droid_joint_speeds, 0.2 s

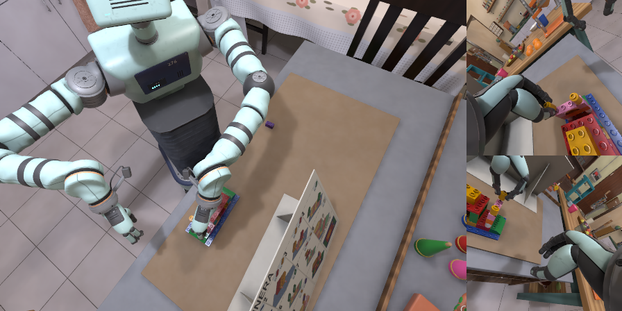R joints 84 89 -60 120 92 -80 82, 547 -288 150, 0 0 -100, 100 -2 0, 29, tips 12 18 105, 18 59 105, 4 60 105. L joints 106 21 -72 60 98 -63 35, 637 -128 125, 0 -5 -100, -68 73 -4, 9, tips 12 -26 105, 18 -47 106, 4 -47 106. Torso joints 145. Base. Camera 802 -76 819, -41 17 -90, 50 86 -6

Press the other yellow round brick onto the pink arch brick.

[0.00, 0.00, 0.00, 0.00, 0.00, 0.00, 0.00, 0.64, 0.000, 0.000, 0.000, 0.000, 0.000, 0.000, 0.000, 0.000, 0.000, 0.00, 0.00, 0.00, 0.00, 0.00, 0.00, 0.00, 1.00, 0.000, 0.000, 0.000, 0.000, 0.000, 0.000, 0.000, 0.000, 0.000, 0.000, 0.000, 0.000, 0.00]
